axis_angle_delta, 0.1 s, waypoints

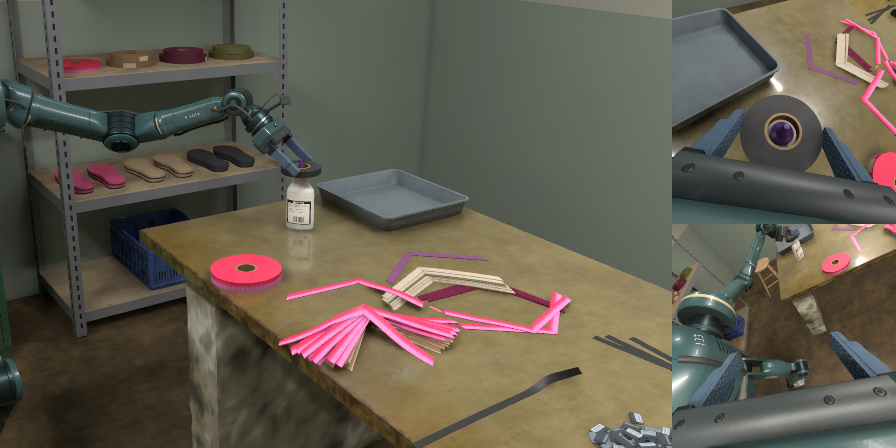R 375 -62 407, -20 81 -55, 96 5 -28, 110. L 390 835 162, 58 48 -66, 64 -77 1, 94. Camera 1896 -177 705, -75 56 -36, 59 81 3

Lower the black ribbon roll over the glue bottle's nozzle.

right position: 0.0 0.0 0.0
left position: 0.0 -0.1 -2.1; rotation: 0.56 -0.40 -0.73 0.3; gripper: 8.0
